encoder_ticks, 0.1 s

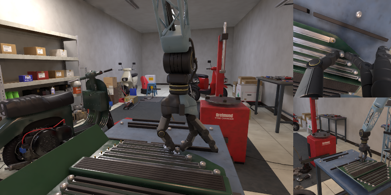R joints -22 86 -27 113 124 32 65, 500 -58 876, 1 0 -100, -99 -13 -1, 13, tips 0 -19 176, 30 111 168, 0 17 178, -30 111 167. Torso joints 919. Camera 524 501 1142, 14 -97 -18, -99 -13 -2
1799,3026,1745,3338,3454,2414,2782,13,0,-19,176,30,111,168,0,17,178,-30,111,167,919

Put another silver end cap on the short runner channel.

1800,3026,1745,3338,3452,2414,2783,15,0,-20,176,30,112,168,0,18,178,-30,111,167,919
